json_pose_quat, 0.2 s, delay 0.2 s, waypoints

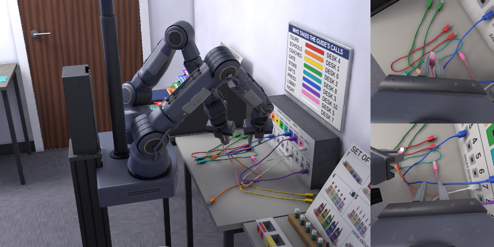R 508 -26 130, 7 45 -89, 99 -15 0, 28. L 420 95 89, 31 39 -86, 79 -62 0, 14. Base. Camera -92 -1559 938, 18 90 -40, 98 -21 -3
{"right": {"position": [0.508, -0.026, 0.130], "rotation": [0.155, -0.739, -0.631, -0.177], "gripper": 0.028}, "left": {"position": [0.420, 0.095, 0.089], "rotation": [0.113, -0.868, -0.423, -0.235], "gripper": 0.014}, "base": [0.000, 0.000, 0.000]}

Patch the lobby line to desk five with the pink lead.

{"right": {"position": [0.534, 0.021, 0.101], "rotation": [0.076, -0.707, -0.699, -0.077]}, "left": {"position": [0.420, 0.096, 0.090], "rotation": [0.113, -0.867, -0.425, -0.234], "gripper": 0.000}}
